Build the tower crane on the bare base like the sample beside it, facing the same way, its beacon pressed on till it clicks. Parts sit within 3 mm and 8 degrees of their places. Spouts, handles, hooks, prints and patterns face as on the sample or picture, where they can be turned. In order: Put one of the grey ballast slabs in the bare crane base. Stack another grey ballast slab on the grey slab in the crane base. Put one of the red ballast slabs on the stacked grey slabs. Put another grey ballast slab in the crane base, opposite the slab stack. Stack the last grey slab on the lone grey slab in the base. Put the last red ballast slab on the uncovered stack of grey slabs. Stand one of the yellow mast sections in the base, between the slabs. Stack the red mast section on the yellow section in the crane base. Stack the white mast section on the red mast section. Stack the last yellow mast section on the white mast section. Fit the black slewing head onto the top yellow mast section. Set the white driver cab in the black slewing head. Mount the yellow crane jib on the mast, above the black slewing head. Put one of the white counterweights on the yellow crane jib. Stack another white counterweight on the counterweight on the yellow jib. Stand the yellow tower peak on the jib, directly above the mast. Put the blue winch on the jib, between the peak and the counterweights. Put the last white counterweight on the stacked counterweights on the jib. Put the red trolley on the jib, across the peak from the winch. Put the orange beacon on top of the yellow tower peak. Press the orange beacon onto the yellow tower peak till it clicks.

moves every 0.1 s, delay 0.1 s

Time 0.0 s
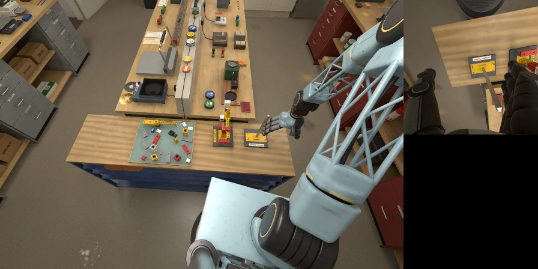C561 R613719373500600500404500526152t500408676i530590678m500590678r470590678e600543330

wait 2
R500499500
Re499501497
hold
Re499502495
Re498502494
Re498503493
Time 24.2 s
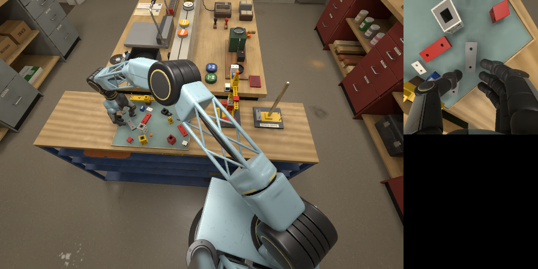C561 R389708393500600500420500440037t500469676i530528678m500529678r470529678e480591340

hold
hold
R500505501499500500500
R499510502499499500500
R499515502
R500515501500500500500
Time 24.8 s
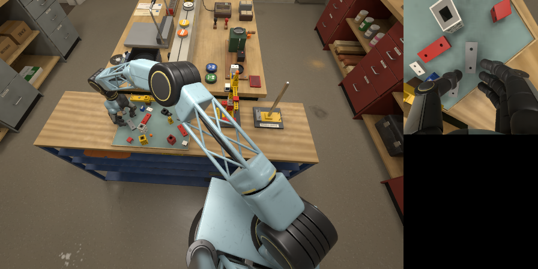C561 R389711394500600499420499439037t500469676i530528678m500529678r470529678e479593340

R501513499
R500509500t500501500i500499500m500498500r500498500
R500503500t500505500i500496500m500495500r500495500
Rm500495500
Ri500496500m500495500r500495500
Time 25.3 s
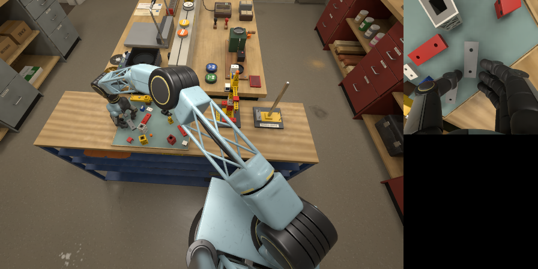C561 R389716394500600499421499439033t500471676i530527678m500527678r470527678e478597341

R501502500t500505500i500496500m500495500r500495500
Ri500496500m500495500r500495500
Rt500505500i500496500m500495500r500495500
Rt500499500i500496500m500499500r500495500
Rt500499500i500501500r500495500
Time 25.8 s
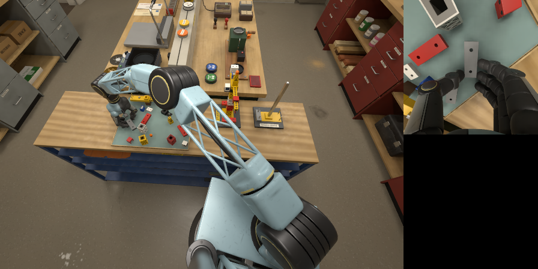C561 R389716394500600499420500439025t500474676i530522678m500523679r470520678e478597341

Rr500495500
Rr500495500
Rr500495500
Rr500495500
Rr500495500
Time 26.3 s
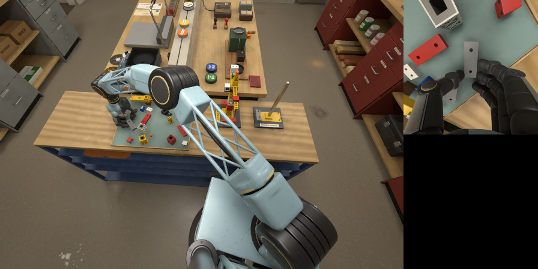C561 R389716394500600499420500439026t500474676i530523678m500523678r470514678e478597341

Rr500495500
Rt500501500m500499500r500501500
Rt500507498i500497499m500496499r500499499
Rt500513496i500494498m500493498r500496498
R501500500t500517494i500492498m500491497r500493497
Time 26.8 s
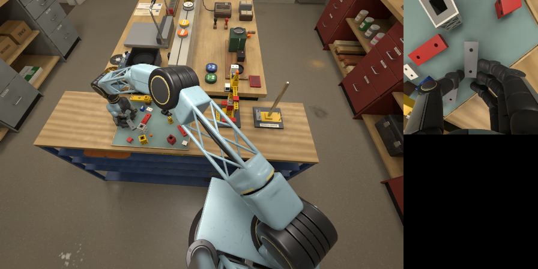C561 R389716394500600499420500439025t500475676i530522678m500523678r470510678e478597341

R501493500t500515495m500490497
R502482500i500492498m500488497r500496498
R508464503i500491497m500487496
R518451506m500486496r500498500e521466503
R531446511
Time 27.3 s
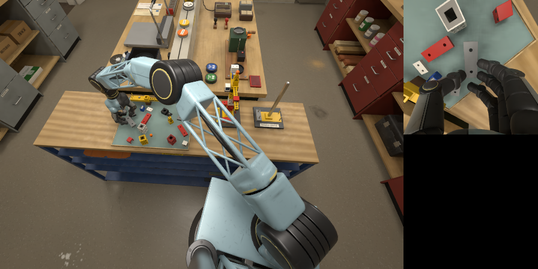C561 R393702395500600500420500439023t500478675i530522678m500524678r470503675e484586341

R542449515
R549454518
R554460519
R557464520
R558466520
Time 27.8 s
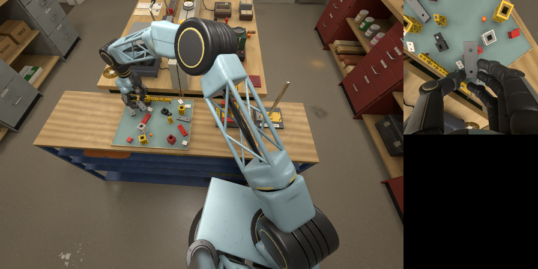C561 R419678405499600500421500439023t500478675i530522678m500523678r470502675e506563343

R559469519
R561471519
R562473520
R562474520
R561475519
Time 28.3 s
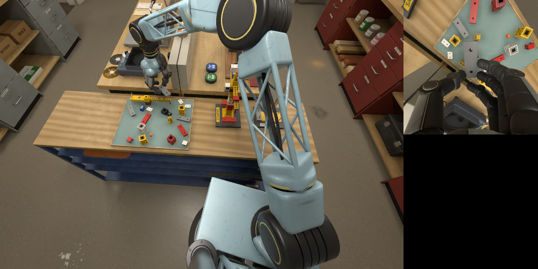C561 R452663415499600500421499439023t500478675i530522678m500523678r470502675e529548342

R562475518
R562475517
R563476516499501499500
R562476516499503499500
R562475515500506499500
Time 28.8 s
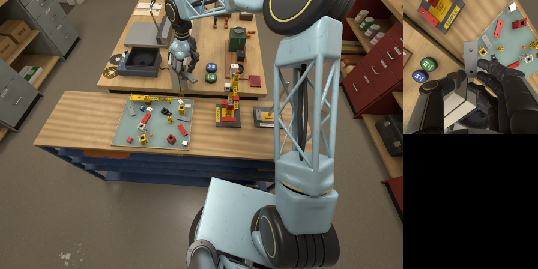C561 R486649425500600499419499441023t500478675i530522678m500523678r470502675e549539337

R563475513500509499500
R563475511500510499500
R564477510500512499500
R565479508500512499500
R566483505500512498500
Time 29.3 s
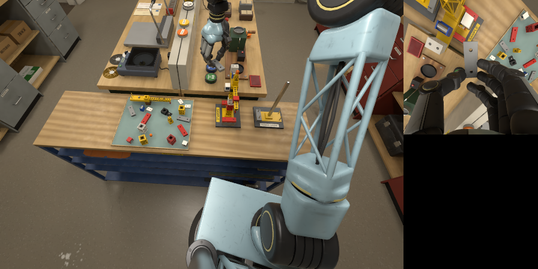C561 R518638430500600500410500456023t500478675i530522678m500523678r470502675e561533331

R567488503500513498500
R565497499500513499500
R564507494501512499500
R558523490500511498500
R550535487500511498500
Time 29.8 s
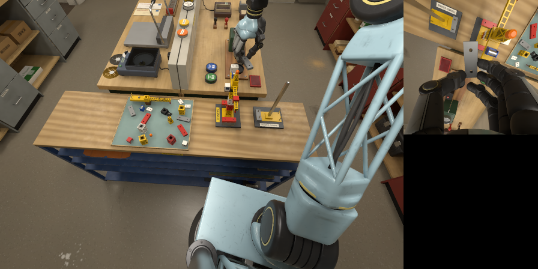C561 R556638429503600500402502480023t500478675i530522678m500523678r470502675e575528323

R542547485500512499500
R536554482500512499500
R529558482500512498500
R524561482500512498500
R520562482501511499500
